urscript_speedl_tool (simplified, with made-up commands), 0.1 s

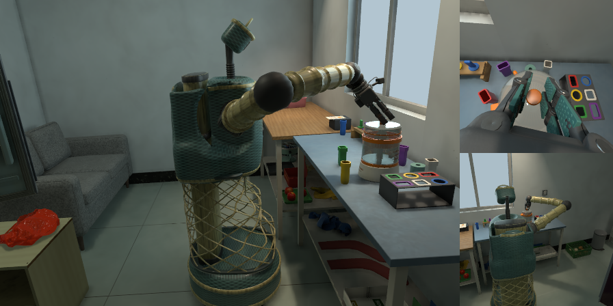R 604 286 1238, 64 76 -10, -25 9 -96, 26. Base. Camera 547, -2 31 95, 100 6 0

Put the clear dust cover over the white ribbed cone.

speedl(in_tool([-0.018, 0.002, 0.015, 0.00, 0.00, 0.00]), a=5)
rq_move(254)
set_base([0.000, 0.000, 0.00])
